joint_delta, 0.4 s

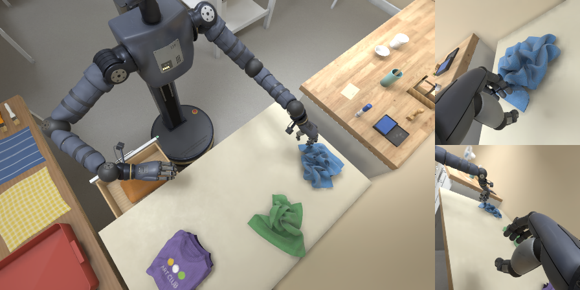R joints -3 70 -1 109 129 -46 -59, 473 -284 994, 24 50 -83, 52 66 55, 44, tips 15 17 124, 21 76 125, 4 77 126, -12 77 121, -27 79 109. L joints 50 24 -29 60 14 -64 35, 739 336 874, 9 3 -100, -93 -36 -10, 32, tips 15 -23 124, 21 -70 126, 4 -70 125, -13 -71 122, -28 -73 109. Torso joints 702. Base. Camera 780 -290 1839, -29 26 -92, 63 77 2

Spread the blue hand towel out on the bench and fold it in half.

R644433365490440583568500t500500500i500500501m500500500r500500500l500500500 L525462494414438512573499t500500500i500500500m500500500r500500500l500500500 B500500500
